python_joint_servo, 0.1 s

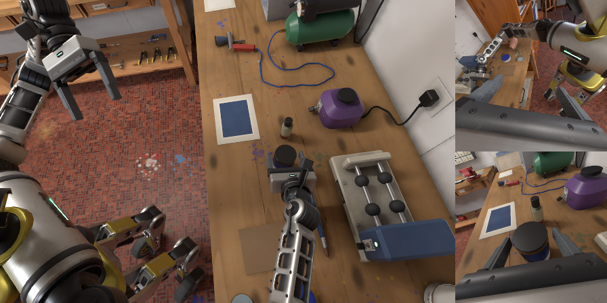R joints 79 72 -88 92 -53 26 -46, 574 -296 86, 67 57 -47, 64 -77 -1, 82. L joints 89 35 -45 97 -41 92 -63, 326 52 345, -40 -73 -55, -66 65 -38, 110. Torso joints 377. Camera 292 -383 717, 28 33 -90, 62 -78 -9
right.servo_j([1.376, 1.249, -1.542, 1.614, -0.930, 0.460, -0.810])
right.gripper.move(0.082)
left.servo_j([1.548, 0.610, -0.787, 1.699, -0.723, 1.603, -1.099])
left.gripper.move(0.110)
torso.move(0.377)

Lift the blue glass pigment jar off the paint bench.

right.servo_j([1.118, 1.233, -1.340, 1.554, -0.601, 0.442, -1.229])
